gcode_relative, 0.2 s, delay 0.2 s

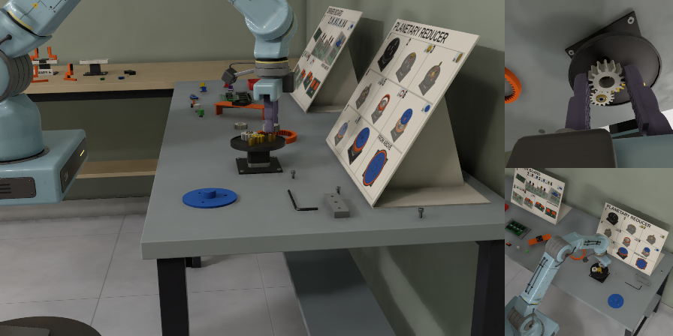R 604 -105 86, 1 0 -100, -30 -95 0, 32. Camera 469 -1267 349, 8 95 -29, 100 -9 -2

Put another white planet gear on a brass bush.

G91 G1 X-0.2 Y-0.2 Z-4.3 A0.0 B0.0 C0.0 S0.0
